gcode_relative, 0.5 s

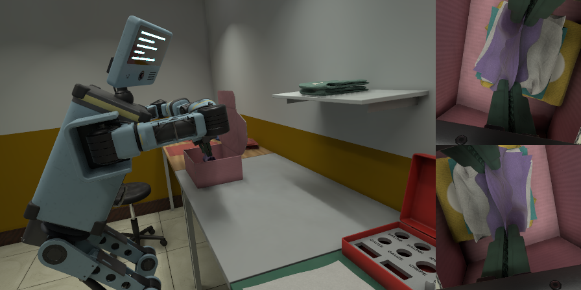R 461 98 127, 21 16 -96, 98 -2 21, 3. L 459 182 125, 23 -15 -96, -97 1 -23, 3. Base. Camera 172 -1108 466, 26 94 -24, 95 -29 -10

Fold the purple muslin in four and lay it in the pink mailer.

T1 G91 G1 X-18.9 Y0.2 Z-24.9 A0.1 B6.2 C0.0 S0.0
T2 G91 G1 X-19.1 Y0.6 Z-25.4 A0.1 B6.1 C0.1 S0.0
